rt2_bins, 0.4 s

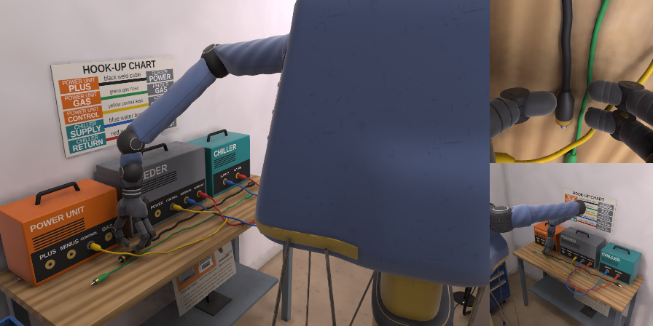R 727 -150 35, -2 17 -99, -100 7 3, 28, tips 0 -26 159, 15 24 160, -15 24 161. Base. Camera -77 784 719, 36 -88 -31, -93 -38 -1

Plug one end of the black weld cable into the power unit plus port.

0 128 127 126 127 128 128 208 128 128 128 128 128 128 128 128 128 128 128 128
